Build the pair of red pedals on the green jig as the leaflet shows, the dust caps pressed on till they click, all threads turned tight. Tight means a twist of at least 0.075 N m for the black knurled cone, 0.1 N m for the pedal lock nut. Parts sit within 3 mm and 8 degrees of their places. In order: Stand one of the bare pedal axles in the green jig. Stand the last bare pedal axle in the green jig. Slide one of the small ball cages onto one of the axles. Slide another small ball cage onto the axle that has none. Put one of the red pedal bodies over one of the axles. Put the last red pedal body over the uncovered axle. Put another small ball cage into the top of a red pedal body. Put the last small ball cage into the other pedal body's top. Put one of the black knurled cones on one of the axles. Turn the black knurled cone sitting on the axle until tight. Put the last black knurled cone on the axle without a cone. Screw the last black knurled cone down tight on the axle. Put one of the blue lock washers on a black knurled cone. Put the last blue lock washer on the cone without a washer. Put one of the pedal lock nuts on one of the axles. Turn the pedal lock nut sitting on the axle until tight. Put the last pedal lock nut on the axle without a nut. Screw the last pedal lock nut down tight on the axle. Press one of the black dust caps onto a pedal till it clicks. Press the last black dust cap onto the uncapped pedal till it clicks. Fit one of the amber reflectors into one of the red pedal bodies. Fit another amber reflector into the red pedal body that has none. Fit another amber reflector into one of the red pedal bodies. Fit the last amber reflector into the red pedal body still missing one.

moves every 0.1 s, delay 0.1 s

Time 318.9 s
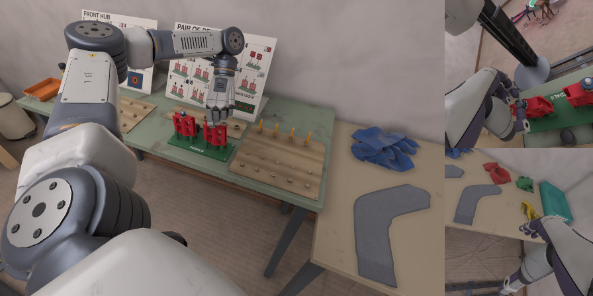C546 R642569208500600500574500567096t515488623i521606624m504606625r487607622l472604602e589543119 L494605376499600501498499600010t517471607i518435608m507457574r490460564l479462558e436544351 E547546

L500499501500445499500l500499501
L500500501500445499500
L500500501500444499500l500499501
L500500500500445499500
L499499500501446499500
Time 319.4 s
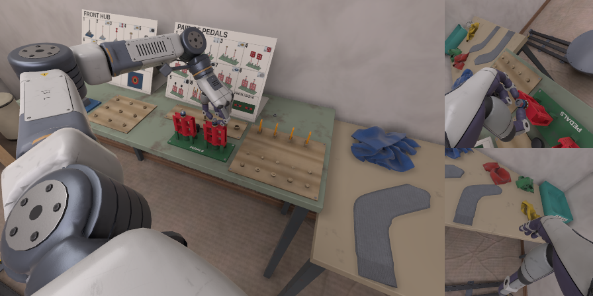C546 R642569208500600500574500567096t515488623i521606624m504606625r487607622l472604602e589543119 L494605377499600499414500551010t517471607i518435608m507457574r490460566l479461559e414551340 E547546

L499499500501447499500
L500499500501447499500e471519471
L500499500501451500500
L500499500500454499500
L499500500500456499500
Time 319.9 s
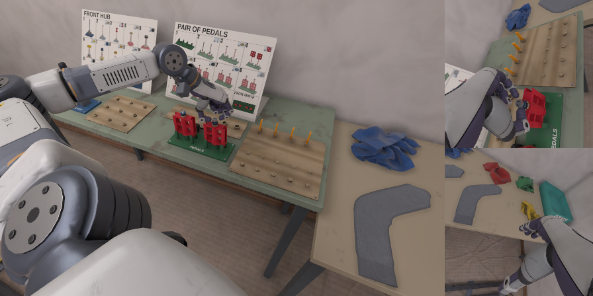C546 R642569208500600500574500567096t515488623i521606624m504606625r487607622l472604602e589543120 L493604377500600500407500462010t517471607i518435608m507457574r490460566l479461559e401558328 E547546

L499500500500455500500e497504496
L500500500500455500500
L500500501500453500500
L499501500500452500500
L499500500500449500500
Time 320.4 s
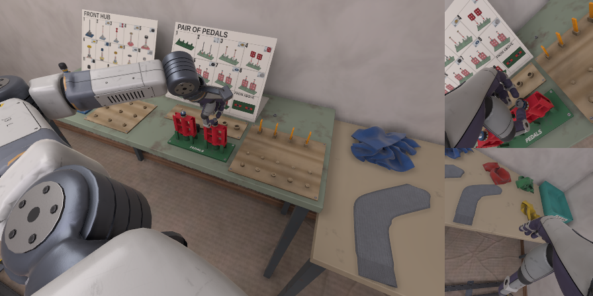C546 R642569208500600500574500567096t515488623i521606624m504606625r487607622l472604602e589543120 L493604377500600500466500406010t517471607i518435608m507457574r490460566l479461559e404557331 E547546

L500500500500445500500
L500500500500444501500
L500500500500444501500e551479533
L500500499499444501500
L500499499499444501500
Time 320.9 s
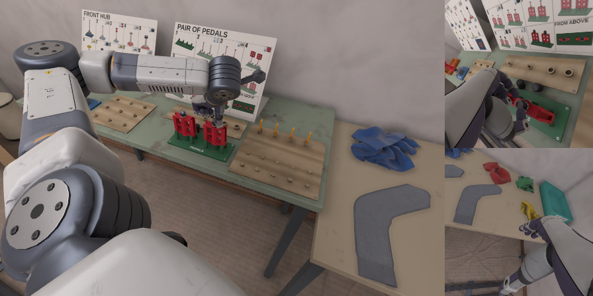C546 R642569208500600500574500567096t515488623i521606624m504606625r487607622l472604602e589543119 L493604376501600501568500427010t517471607i518435608m507457574r490460566l479461559e425547347 E547546

L501500498499444501500e544490518
L501500498499445501500t500495500i500505500e538486513
L501500499499460501500
L500499500499478501500i500505500e513492503
L499500499499490500500t500498500i501505500
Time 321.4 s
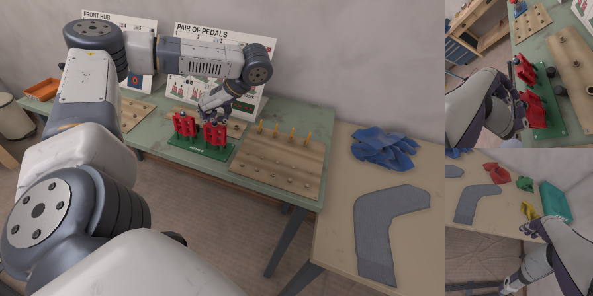C546 R642569208500600500574500567096t515488623i521606624m504606625r487607622l472604602e589543119 L493604376500600500599500489004t517467607i518440608m507457574r490460566l479461559e441542353 E547546

Li501505500
L500501500500500500500t500503499i500501499
Lt502491494i502510494m500500499r500499499l500500499
L501501500500502500500t503478486i504519485m500500497r500500497l500500497
L500500500500518500500t505470479i507526478l501500497
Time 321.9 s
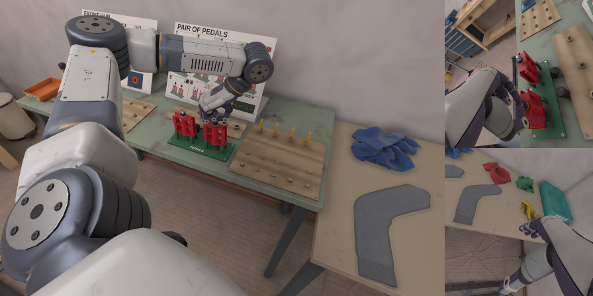C546 R642569208500600500574500567096t515488623i521606624m504606625r487607622l472604602e589543119 L493604376500600500599500489002t518467606i519443607m507457573r490460565l478461558e441541353 E547546

L499500501500540500500i506526477m500500497r500500497
L498501501500552500500t504469477i507528476m500500497r500500497l501499498
L499501501500555500500i507529475m500500497l500499498e460508485
L499502501500556500500m500500497r500500497l500500498
L500502501500556500500t503471476i508530474m500500497r500500497l500500498
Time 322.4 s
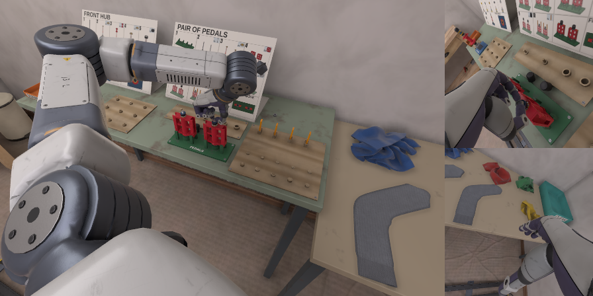C546 R642569208500600500574500567096t515488623i521606624m504606625r487607622l472604602e589543120 L493604376500600500555500416001t519465607i518441609m507456568r490460560l479460554e425545347 E547546

L500502501500555500500
L500503502500556500500m500500497r500499498l500499498
L500503502500555500500
L500503501500554499500
L500503501500551499500i508530473m500499498r499499499l500499499
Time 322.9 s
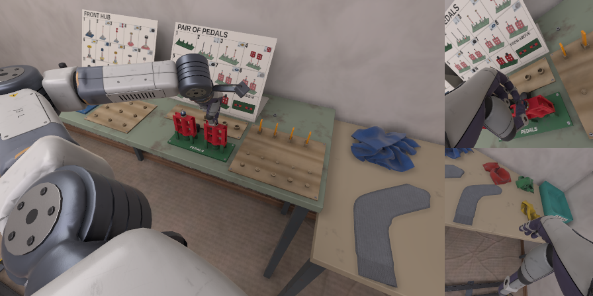C546 R642569208500600500574500567096t515488623i521606624m504606625r487607622l472604602e589543120 L493604377499600500459499409000t519464606i518441609m507456564r490459558l479459552e403557331 E547546

L500503502500547499500
L500503502500545499500
L500502501500544500500t503472477m500499500r500499499
L501502501500544500500
L501503501499547500500
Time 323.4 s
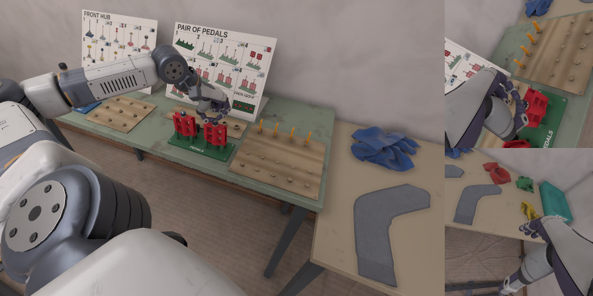C546 R642569208500600500574500567096t515488623i521606624m504606625r487607622l472604602e589543120 L494604377499600501403499477001t519464606i518441608m507455563r490458556l478458551e401558328 E547546

L501503501499549500500
L501503500499552500500
L501502500499554500500
L501502500498555500500
L501502499499556500500e545483530
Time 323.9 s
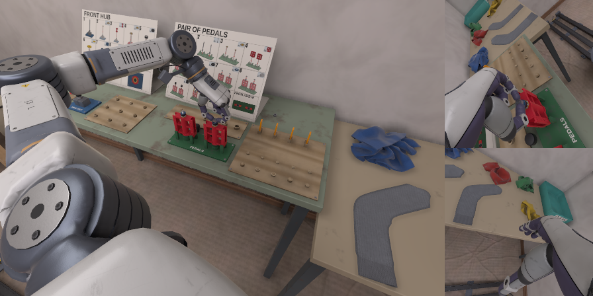C546 R642569208500600500574500567096t515488623i521606624m504606625r487607622l472604602e589543120 L494604377500600501419499559001t519464606i518441608m507455563r490458556l478458551e415551341 E547546

L501502499499556501500
L501502499499556501500
L501502499499556501500e545488519
L500502499499556501500e540487514
L499502499500556501500
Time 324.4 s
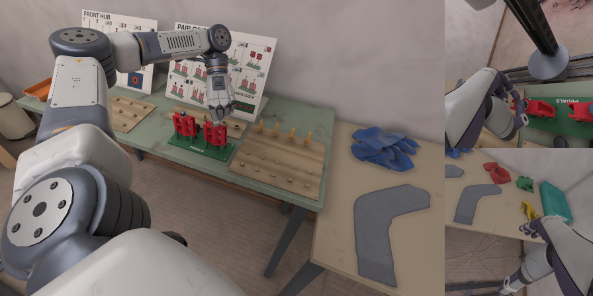C546 R642569208500600500574500567096t515488623i521606624m504606625r487607622l472604602e589543120 L494604376501600501508499600001t519464606i518441608m507455563r490458556l478458551e437544352 E547546

L499502499500556501500e527491507
L499502500500546502500
L499502500500529502500
L499502500499514501500t500484490i504518489
Lt500500499i500501500
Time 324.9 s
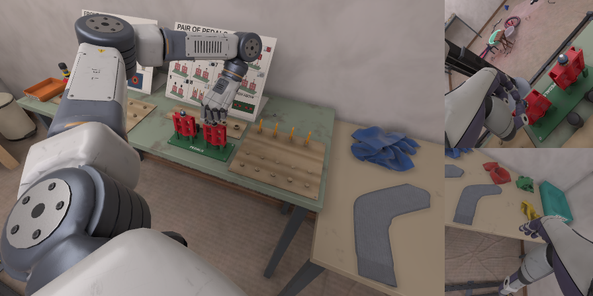C546 R642569208500600500574500567096t515488623i521606624m504606625r487607622l472604602e589543120 L493604376500600500569500573001t519464606i518441608m507455563r490458556l478458551e445541354 E547546

Lt500502500i500498500
L500502500500500500500t500504500i499495500
Lt500508502i499492500m500501503r500501502l500501501
Lt499507500i499494499m500501506r500503503l500502504
Lt499503500i500498500r500501506l500501503
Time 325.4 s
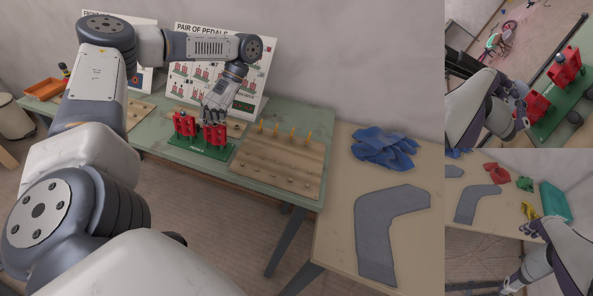C546 R642569208500600500574500567096t515488623i521606624m504606625r487607622l472604602e589543120 L493605376500600500569500572013t519472607i517434608m507456567r490460559l478460553e445541354 E547546

Lm500500506l501501505
L501500500500488500500t499499500i500501500m500500505r500500503
L501500501500466500500m500501505r500500502l501501504e494501499
L501500502500450500500r500500502
L500500501500446500500r500500502
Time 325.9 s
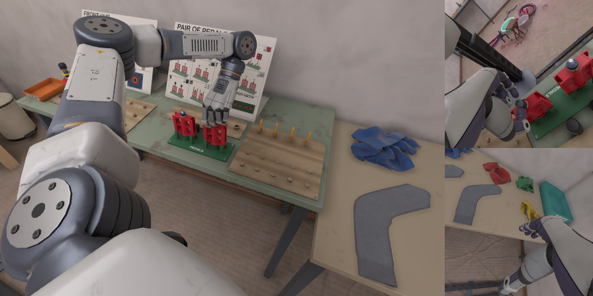C546 R642569208500600500574500567096t515488623i521606624m504606625r487607622l472604602e589543119 L494605376500600501525500597011t517472607i517434608m507457574r490460564l479461559e442542353 E547546

L499500501500445500500r500500502l500500501
L500500501500444499500e461509486
L500500501500444499500r500500501
L500499501500444499500
L499499501500444499500
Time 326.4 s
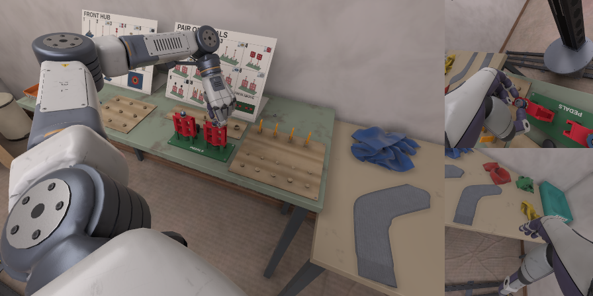C546 R642570208500600500574500567096t515488623i521606624m504606625r487607622l472604602e589543119 L494605377499600500438500579011t517471607i517434608m507457574r490460566l479461559e422548346 E547546

L499499501501444499500
L499500500501445499500
L500500500501447499500e467520469
L500499500501449500500
L500499500500451499500
